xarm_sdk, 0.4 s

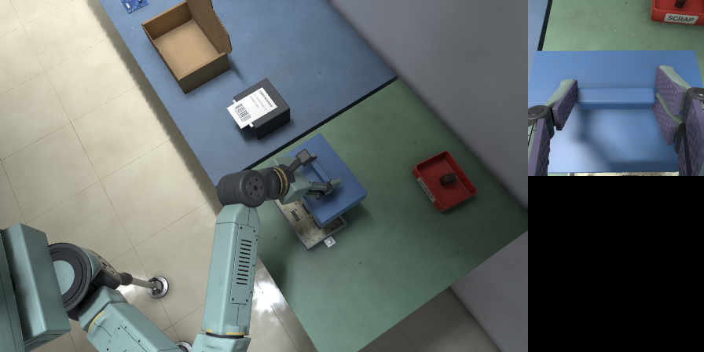R 784 0 160, 74 8 -67, 11 -99 0, 69. Base. Camera 583 -269 992, 9 36 -93, 90 -43 -8
arm.set_servo_cartesian([784.0, 0.2, 160.0, 179.9, -47.9, 6.2])
arm.set_gripper_position(490)
base.move(0.0, 0.0, 0.0)

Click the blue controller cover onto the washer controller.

arm.set_servo_cartesian([737.4, -24.9, 121.5, 180.0, -47.4, 6.1])
arm.set_gripper_position(414)
